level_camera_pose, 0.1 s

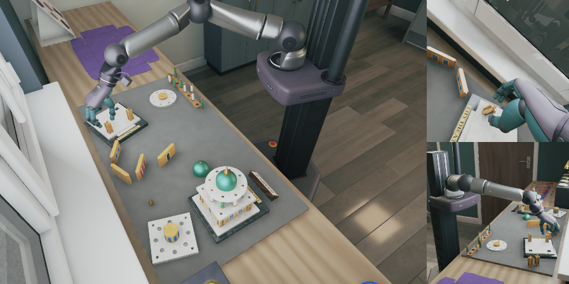R -396 703 776, 2 100 -3, -76 0 -66, 35, tips 15 21 125, 24 72 125, 6 71 125, -10 42 61, -22 40 56. Base. Camera 798, 0 73 69, 100 1 0
R401676444502600497424500434035t500500500i500500500m500500500r500500500l500500500 B500500500

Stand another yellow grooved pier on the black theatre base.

R399670448502600497420500441035m500501500r500499503l501500502
